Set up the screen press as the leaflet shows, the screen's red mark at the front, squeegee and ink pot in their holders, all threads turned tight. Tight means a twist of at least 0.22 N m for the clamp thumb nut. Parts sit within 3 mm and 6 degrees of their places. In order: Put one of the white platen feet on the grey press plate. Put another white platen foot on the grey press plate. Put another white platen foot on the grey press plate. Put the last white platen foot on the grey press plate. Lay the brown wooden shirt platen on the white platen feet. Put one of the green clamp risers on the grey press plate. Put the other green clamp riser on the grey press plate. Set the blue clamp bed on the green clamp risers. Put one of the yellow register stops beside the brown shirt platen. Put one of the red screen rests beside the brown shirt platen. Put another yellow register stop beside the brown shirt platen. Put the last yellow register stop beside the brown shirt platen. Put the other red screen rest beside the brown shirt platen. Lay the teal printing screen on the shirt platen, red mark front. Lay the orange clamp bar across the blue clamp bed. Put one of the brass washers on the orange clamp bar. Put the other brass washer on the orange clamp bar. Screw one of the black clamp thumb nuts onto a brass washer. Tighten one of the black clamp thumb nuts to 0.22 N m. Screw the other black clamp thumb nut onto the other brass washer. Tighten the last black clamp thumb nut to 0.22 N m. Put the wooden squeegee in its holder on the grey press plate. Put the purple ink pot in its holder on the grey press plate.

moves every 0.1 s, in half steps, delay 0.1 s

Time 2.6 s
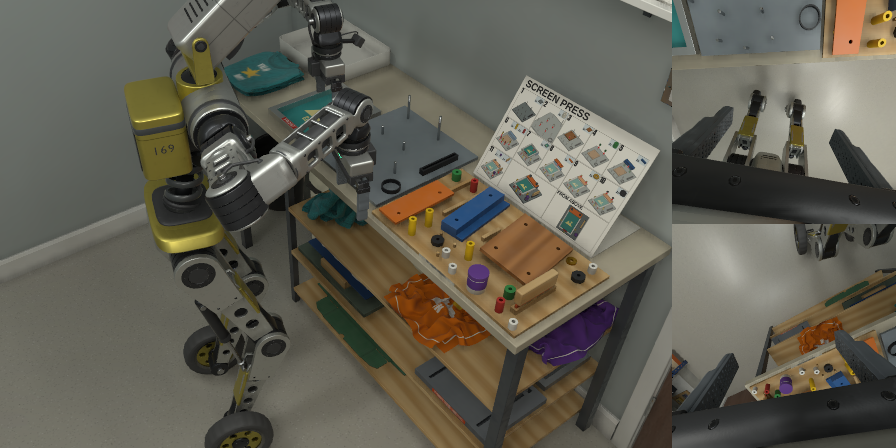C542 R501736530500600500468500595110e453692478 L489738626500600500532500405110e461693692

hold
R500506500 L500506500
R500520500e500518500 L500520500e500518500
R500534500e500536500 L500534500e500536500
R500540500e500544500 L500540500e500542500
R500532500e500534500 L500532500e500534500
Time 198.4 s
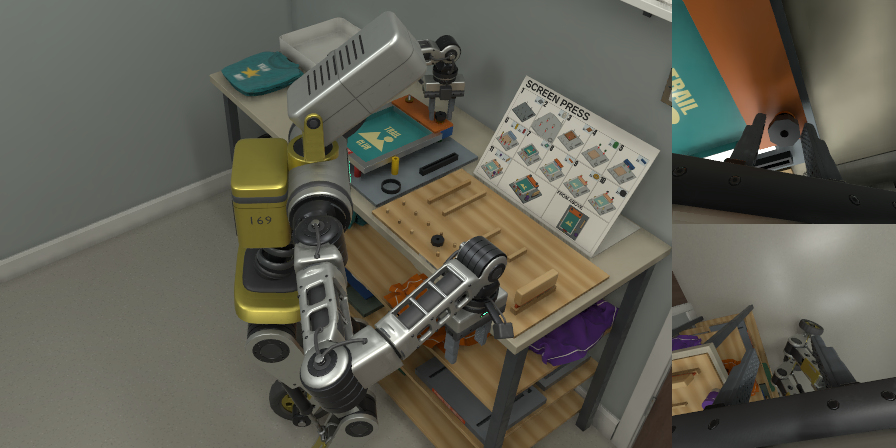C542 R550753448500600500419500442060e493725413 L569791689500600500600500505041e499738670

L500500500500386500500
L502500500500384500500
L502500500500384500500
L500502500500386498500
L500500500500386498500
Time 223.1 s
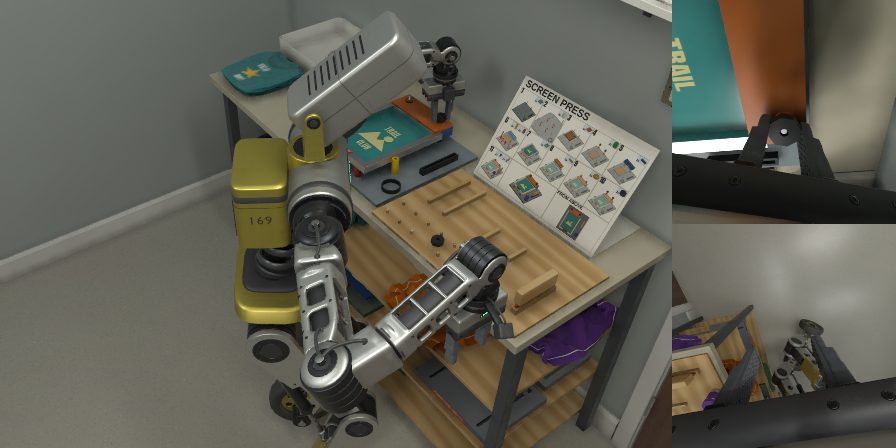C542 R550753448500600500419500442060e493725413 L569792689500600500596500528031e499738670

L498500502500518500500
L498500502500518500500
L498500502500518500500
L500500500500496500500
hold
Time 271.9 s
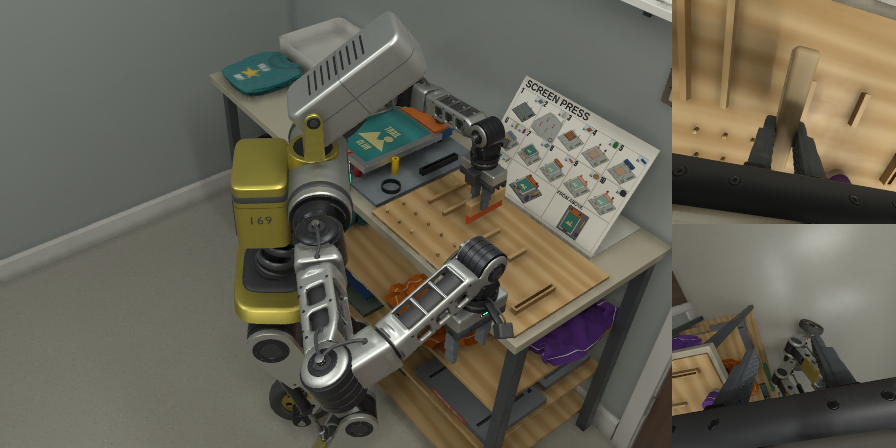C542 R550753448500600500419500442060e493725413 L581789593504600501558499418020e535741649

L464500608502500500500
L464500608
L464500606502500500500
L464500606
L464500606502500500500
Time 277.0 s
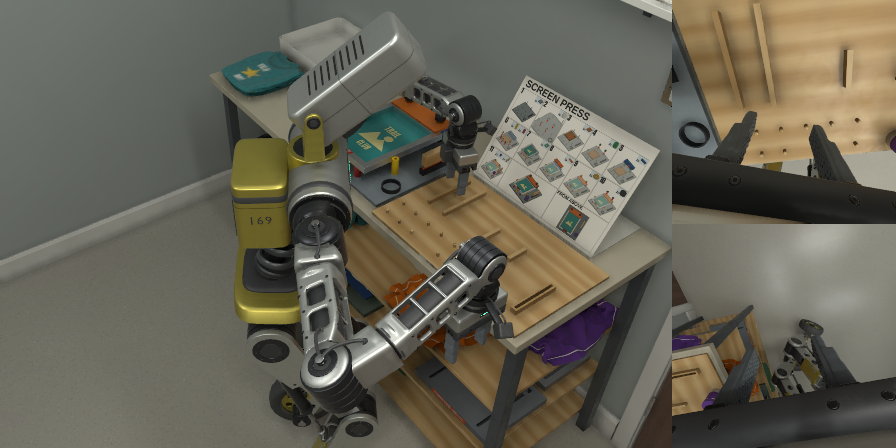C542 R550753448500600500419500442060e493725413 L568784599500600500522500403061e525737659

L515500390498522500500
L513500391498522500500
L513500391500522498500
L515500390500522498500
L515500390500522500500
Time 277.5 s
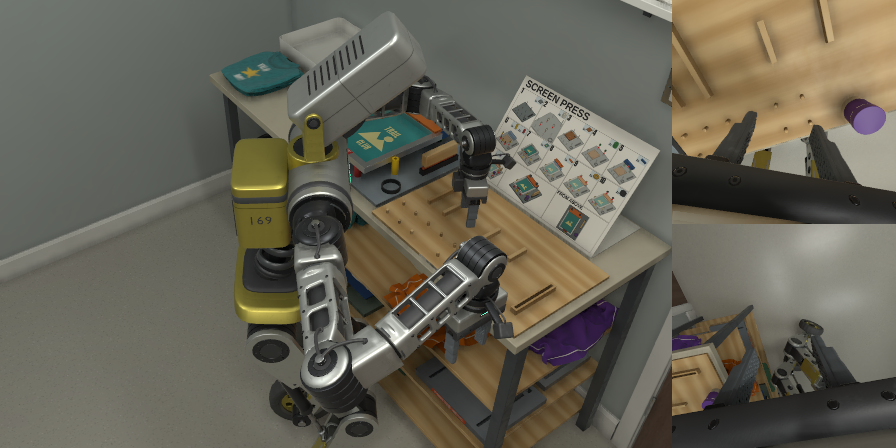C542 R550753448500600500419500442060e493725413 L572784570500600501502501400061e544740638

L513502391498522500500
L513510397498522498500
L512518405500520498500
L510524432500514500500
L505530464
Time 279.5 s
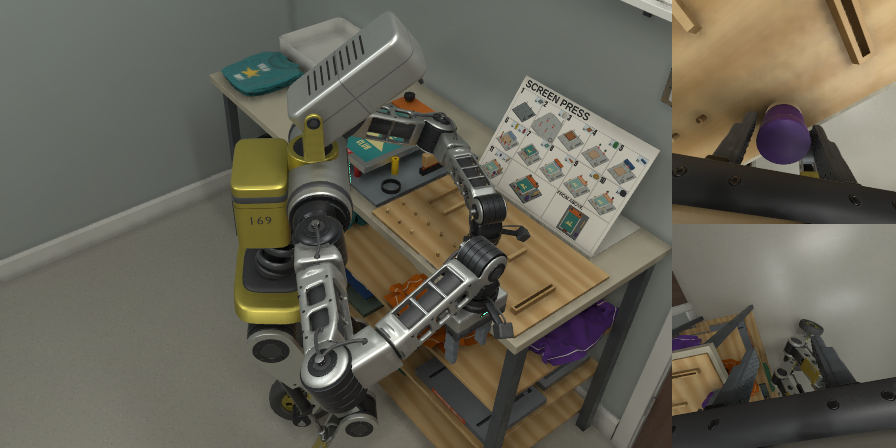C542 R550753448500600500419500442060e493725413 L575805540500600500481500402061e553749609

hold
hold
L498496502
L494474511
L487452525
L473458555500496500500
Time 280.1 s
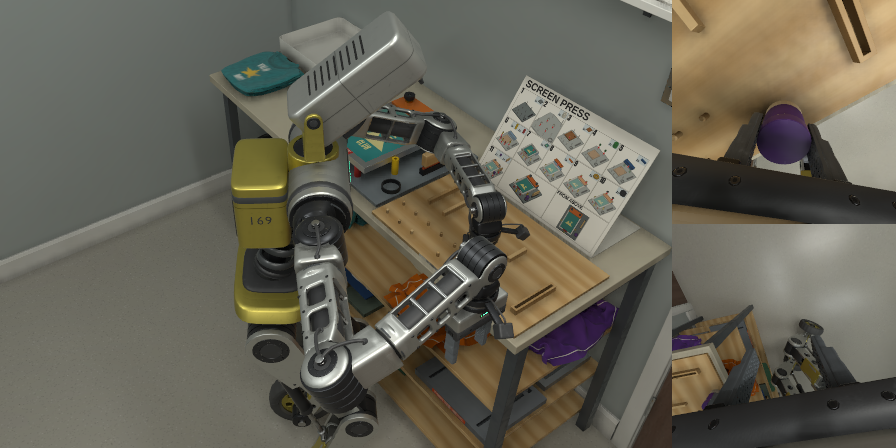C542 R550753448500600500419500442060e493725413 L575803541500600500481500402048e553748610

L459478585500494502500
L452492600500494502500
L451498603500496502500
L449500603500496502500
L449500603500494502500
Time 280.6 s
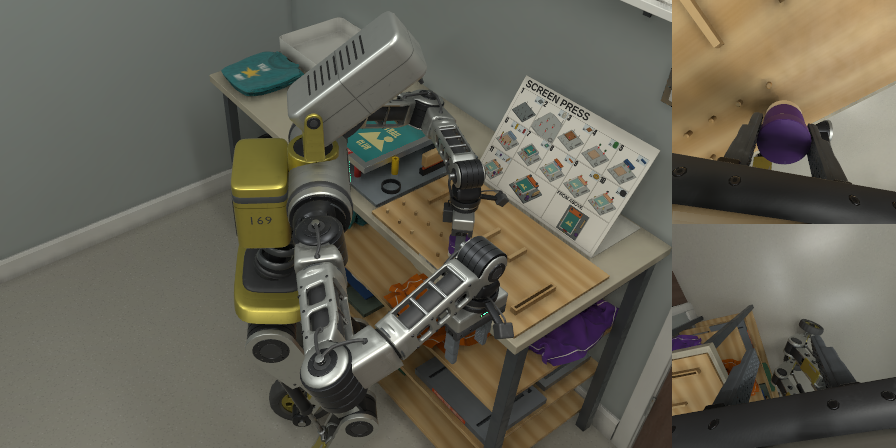C542 R550753448500600500419500442060e493725413 L565797562500600499485500401048e547745632

L451500603500494500500
L450502601502494500500
L450502601502494502500
L450500601500494502500
L451500603500494502500
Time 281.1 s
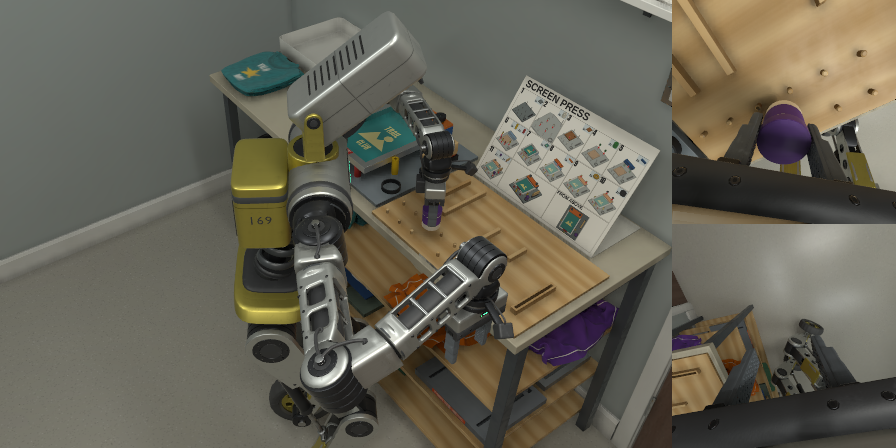C542 R550753448500600500419500442060e493725413 L551797589501600500490500400048e526742657

L449500603500494500500
L450500601500496500500
L450500601500496500500
L453500596502494502500
L456500589502494502500
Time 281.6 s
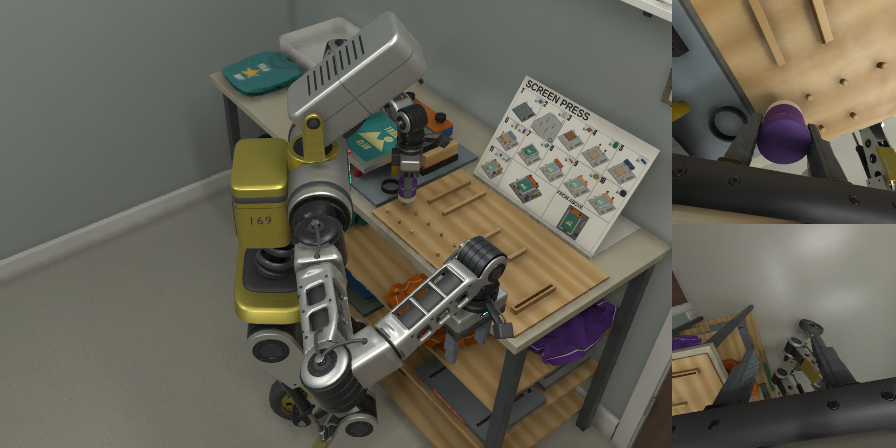C542 R550753448500600500419500442060e493725413 L538797617500600499495499400048e493731672

L466500569
L477500546500498500500
L491500523500498500500
hold
hold
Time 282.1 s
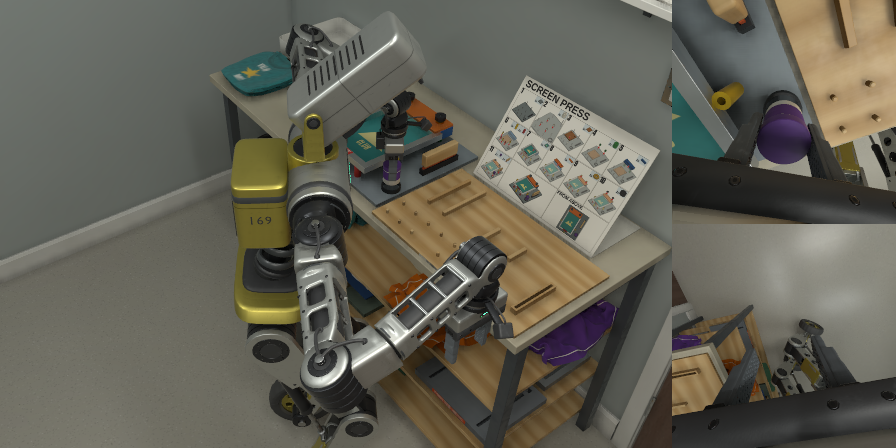C542 R550753448500600500419500442060e493725413 L530797633500600500498500400048e473722672

hold
L500510500
L500522502
L500524502
L500520500
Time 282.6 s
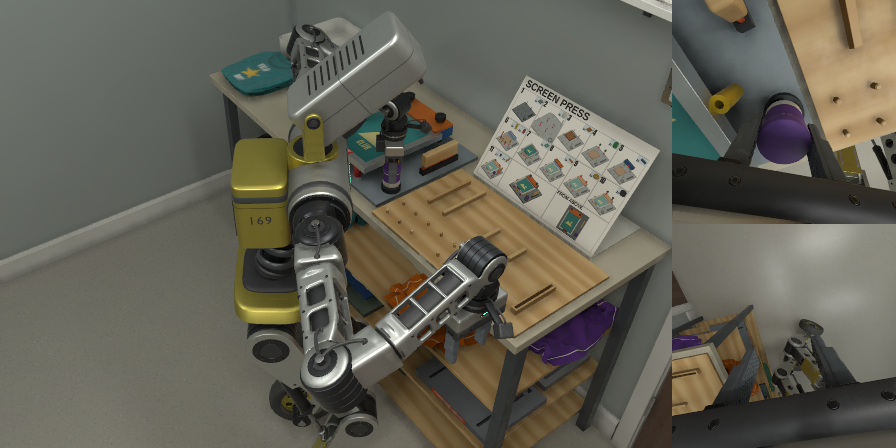C542 R550753448500600500419500442060e493725413 L531800633500600500498500400048e474723672

L500518500
L502518500
hold
L500504500
hold
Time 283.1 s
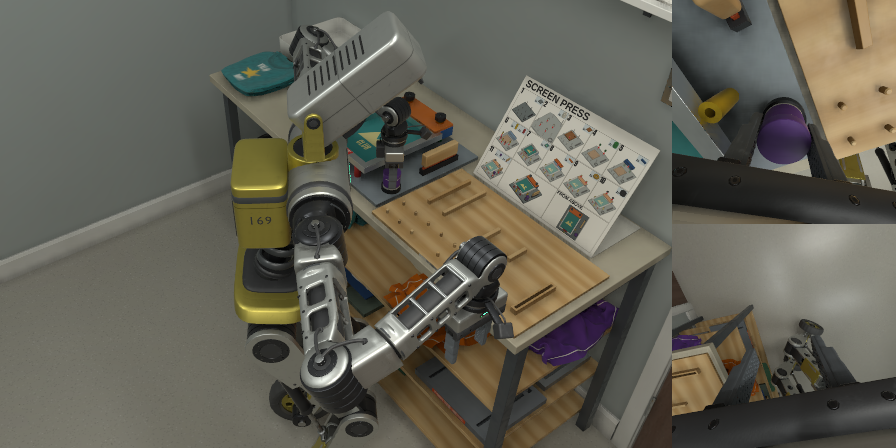C542 R550753448500600500419500442060e493725413 L531804633500600500498500400048e476724673

hold
L500500500
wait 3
L500500500500500500510
L500500500500500500509
hold
hold
L500490500
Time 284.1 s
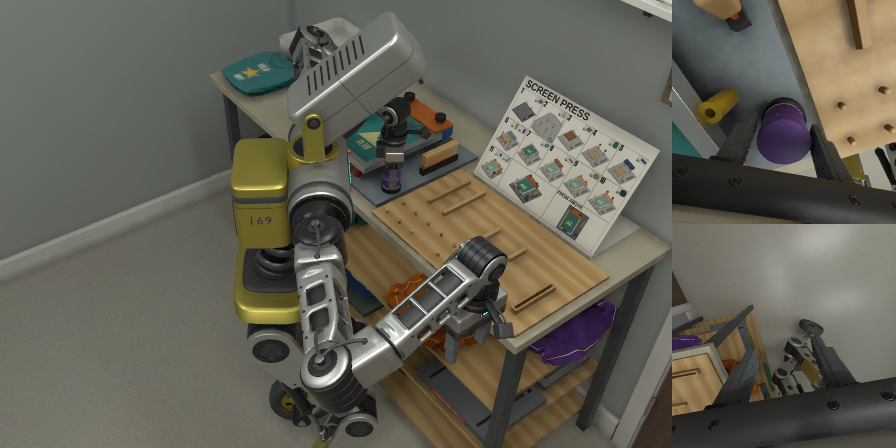C542 R550753448500600500419500442060e493725413 L531804633500600500498500400057e476724673

L500464500
L500436500
L500414500
L500404500500500500523
L500406500
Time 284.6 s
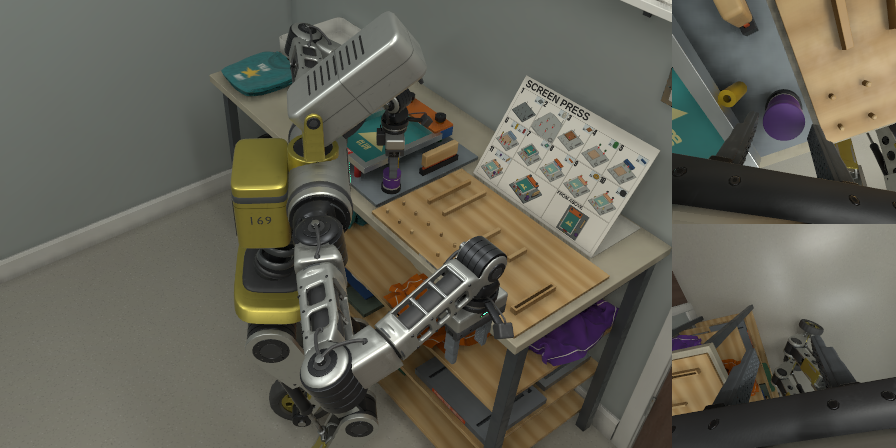C542 R550753448500600500419500442060e493725413 L531792633500600500498500400057e472721672

L500418500
L500440500
L500464500
L500484500
hold
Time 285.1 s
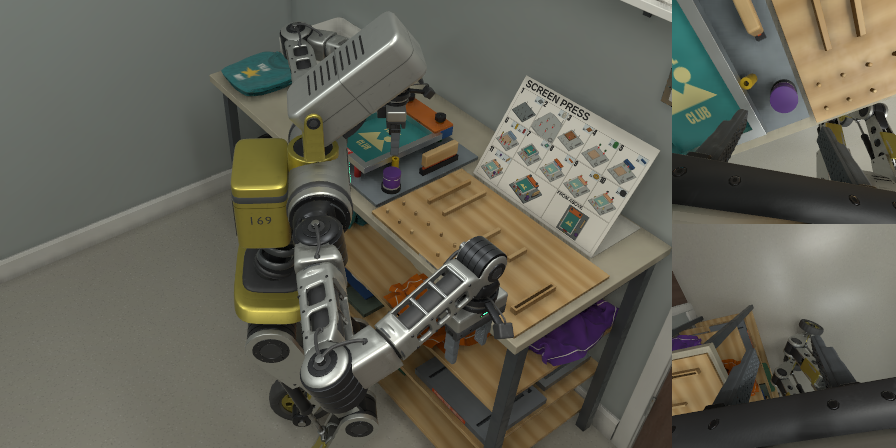C542 R550753448500600500419500442060e493725413 L531773633500600500498500400080e470721672

hold
hold
hold
hold
hold
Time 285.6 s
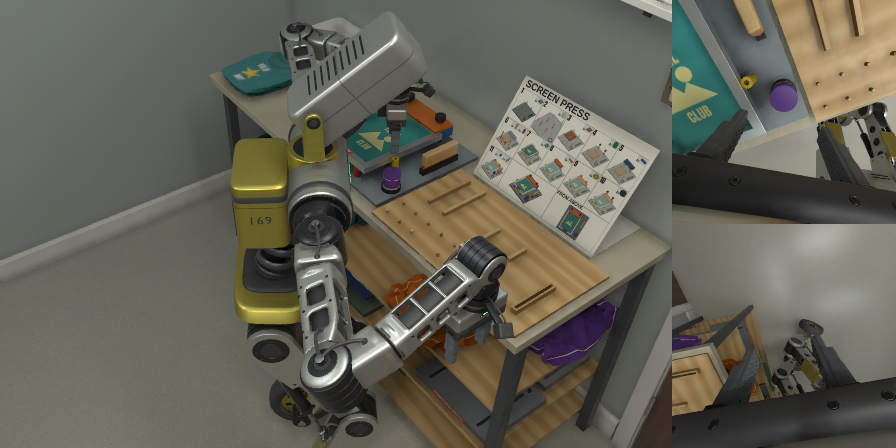C542 R550753448500600500419500442060e493725413 L531772633500600500498500400080e470721672

hold
hold
hold
hold
hold
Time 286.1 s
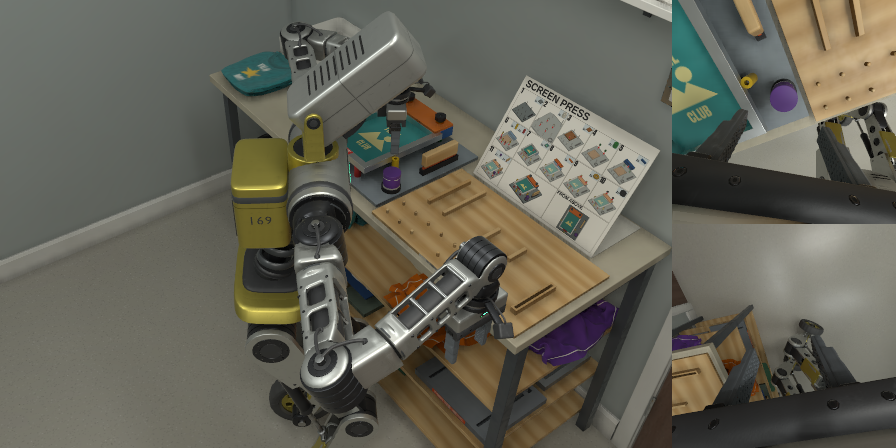C542 R550753448500600500419500442060e493725413 L531772633500600500498500400080e470721672

done
